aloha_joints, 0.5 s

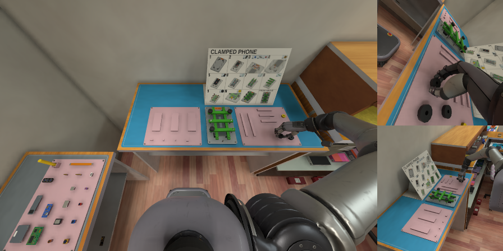R joints 118 67 10 57 -6 -70 -121, 408 -476 21, 0 0 -100, 35 94 0, 19, tips 13 22 105, 20 54 105, 5 53 105, -9 34 54. Torso joints 830. Base. Head 0 59. Camera 119 -3 602, 52 0 -86, 0 -100 0
[2.059, 1.169, 0.177, 0.989, -0.105, -1.218, -2.108, 0.24, 0.013, 0.022, 0.105, 0.020, 0.054, 0.105, 0.005, 0.053, 0.105, -0.009, 0.034, 0.054, 0.830, 0.000, 0.000, 0.000, 0.002, 1.029]

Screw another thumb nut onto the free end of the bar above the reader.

[2.120, 1.176, 0.149, 1.008, -0.132, -1.227, -2.085, 0.05, 0.014, 0.033, 0.102, 0.019, 0.049, 0.104, 0.004, 0.048, 0.103, -0.009, 0.034, 0.050, 0.830, 0.000, 0.000, 0.000, 0.001, 1.029]
